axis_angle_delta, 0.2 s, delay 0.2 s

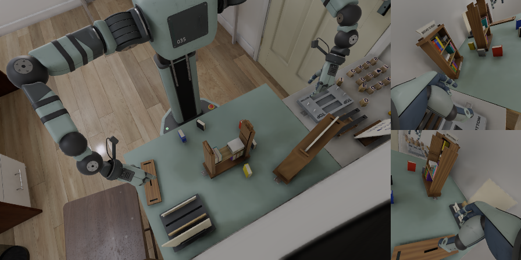R 438 -351 145, -18 25 -95, 82 57 -1, 38, tips 13 5 105, 13 74 105, 5 36 62, -9 34 55. L 441 372 140, -18 -25 -95, -81 58 0, 38, tips 13 -5 104, 13 -73 105, 5 -36 62, -8 -34 56. Base. Camera 746 -240 891, -44 14 -89, 46 88 -9

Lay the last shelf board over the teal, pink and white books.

right position: -0.1 -1.1 -0.4; rotation: 0.99 0.06 -0.10 0.8; gripper: 3.8; thumb: 0.0 -0.1 0.0; index: 0.0 0.0 0.0; middle: 0.0 0.0 0.0; ring: 0.0 0.1 -0.1
left position: 0.0 -1.1 0.5; rotation: 0.93 -0.20 -0.30 0.4; gripper: 3.8; thumb: 0.0 0.1 0.0; index: 0.0 0.0 0.0; middle: 0.0 -0.1 -0.1; ring: 0.0 0.0 0.0
base: -0.1 -5.3 -0.3
